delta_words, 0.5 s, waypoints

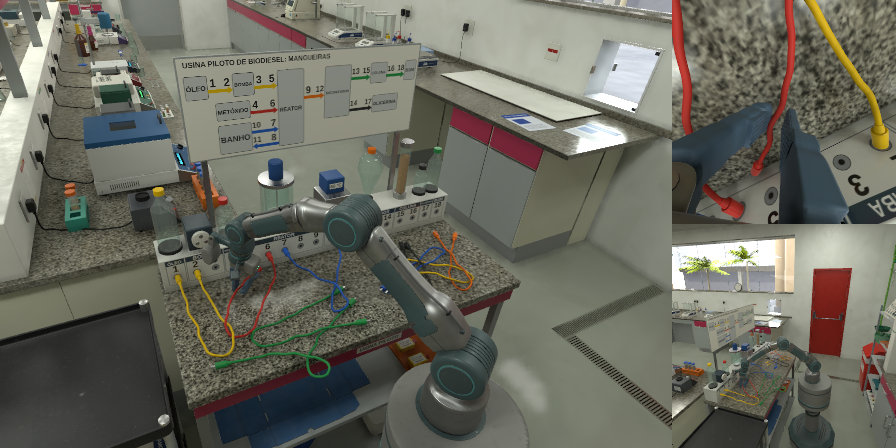R -274 924 1021, -17 98 13, -93 -20 30, 17. Base. Camera 962, 2 55 83, 100 -4 0

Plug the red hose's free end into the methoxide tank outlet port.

R right 0 tipaway 0 close 17 B500500500
